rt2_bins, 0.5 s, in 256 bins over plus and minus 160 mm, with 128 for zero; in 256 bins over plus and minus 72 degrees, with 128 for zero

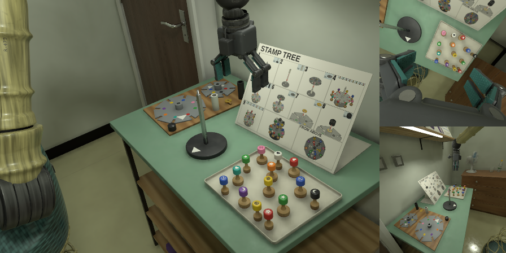R 626 -382 329, 0 0 -100, 0 -100 0, 112. Base. Camera -14 -983 779, 51 67 -54, 73 -67 -15

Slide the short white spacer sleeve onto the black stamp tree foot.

0 134 139 123 128 126 132 91 128 128 128
